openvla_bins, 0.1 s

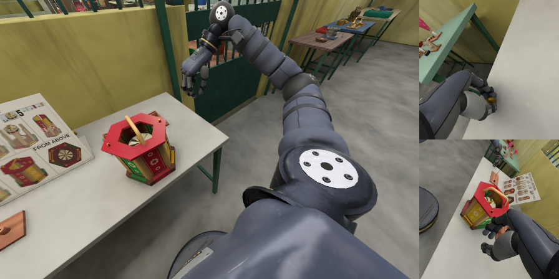R -46 -167 501, 0 66 75, -85 39 -35, 14, tips 15 32 124, 24 61 126, 7 61 125, -10 40 66, -21 40 59. L -853 476 276, 0 66 75, 100 -1 1, 9, tips 14 -34 125, 24 -56 126, 6 -59 125, -10 -40 62, -21 -39 56. Base. Camera 537, 0 -66 -75

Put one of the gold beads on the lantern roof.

128 128 128 128 128 128 35 128 128 128 128 128 128 128 128 128 128 128 128 128 128 128 128 128 128 128 128 128 0 128 129 129 128 128 128 128 128 128 128 128 127 128 128 127 128 128 128
